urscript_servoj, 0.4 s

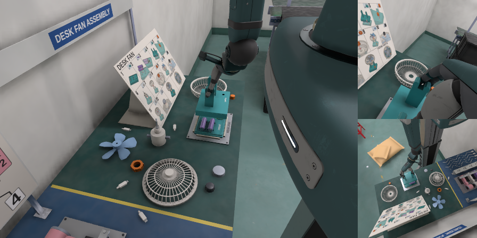R joints 74 64 122 -49 32, 222 -440 194, 36 -8 -93, -15 -99 3, 81, tips 15 -1 125, 21 94 126, 4 95 126. Torso joints 939. Base. Camera 222 256 608, 13 -77 -63, -99 -14 -4
servoj([1.2836, 1.1213, 2.1232, -0.8621, 0.5593])
rq_move(40)
set_thumb([0.015, -0.001, 0.125])
set_index([0.021, 0.094, 0.126])
set_middle([0.004, 0.095, 0.126])
set_torso([0.939])
set_base([0.000, 0.000, 0.0000])

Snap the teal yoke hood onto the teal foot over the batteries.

servoj([1.2840, 1.1412, 2.1029, -0.8584, 0.5611])
rq_move(78)
set_thumb([0.017, 0.021, 0.126])
set_index([0.020, 0.077, 0.127])
set_middle([0.004, 0.085, 0.125])
set_base([0.000, 0.000, -0.0015])
